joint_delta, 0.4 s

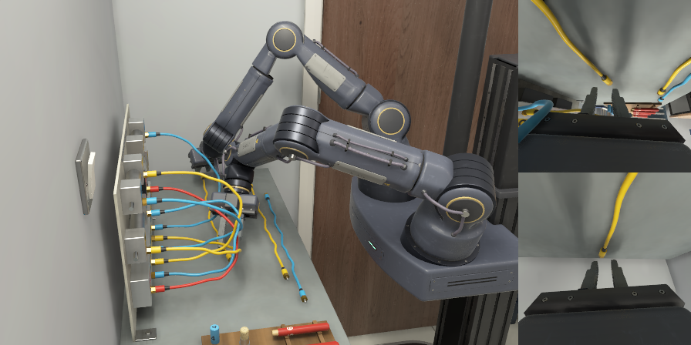R joints 9 48 -8 93 91 -49 -49, 533 -458 41, 18 -68 -71, 97 25 0, 23. L joints -23 80 29 69 -81 98 148, 505 -15 41, 24 66 -71, -94 34 0, 26. Torso joints 504. Base. Camera 617 1055 727, -15 -89 -42, -99 17 0

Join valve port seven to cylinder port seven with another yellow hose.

R500537482492478519538500 L502530488485495484515500 B500500500
